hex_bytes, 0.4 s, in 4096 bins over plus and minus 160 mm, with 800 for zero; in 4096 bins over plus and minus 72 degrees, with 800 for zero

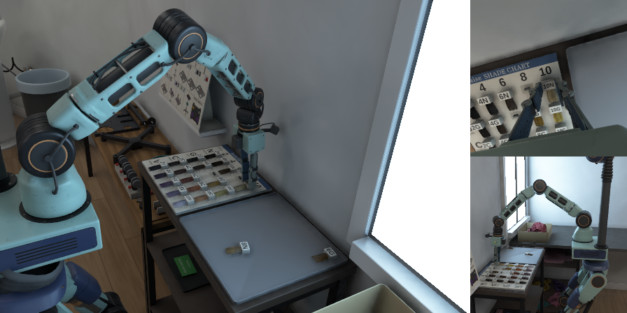R 82 716 1155, 7 100 3, 47 -1 -88, 31. Base. Camera 760, 3 48 88, 100 -5 0

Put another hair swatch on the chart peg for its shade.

7FC802839800800800FFB800800800
